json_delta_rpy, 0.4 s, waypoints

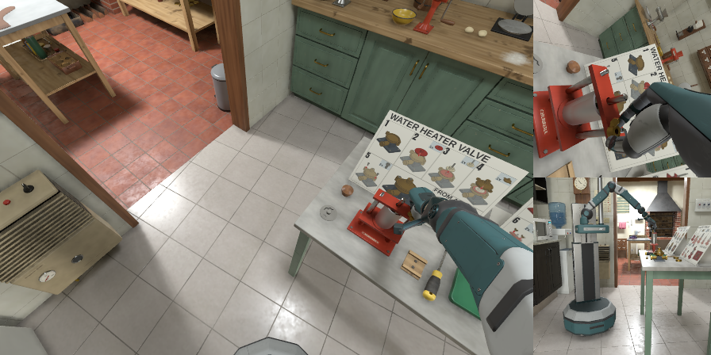R 261 618 1023, 29 2 -96, -6 100 0, 9, tips 15 27 124, 16 60 126, 7 44 74. Base. Head 102 56. Camera -75 243 1648, -12 55 -83, 98 21 0

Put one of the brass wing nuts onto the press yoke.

{"arm": {"position": {"x": 0.3, "y": -0.8, "z": -1.8}, "rotation": {"roll": -0.2, "pitch": 0.1, "yaw": 0.1}, "grip": 0.00, "thumb": {"thumb_x": 1.1, "thumb_y": 12.9, "thumb_z": -2.5}, "index": {"index_x": 2.0, "index_y": -9.7, "index_z": -3.6}, "middle": {"middle_x": 0.0, "middle_y": 0.0, "middle_z": -3.0}}, "head": {"pan": -0.1, "tilt": 0.0}}
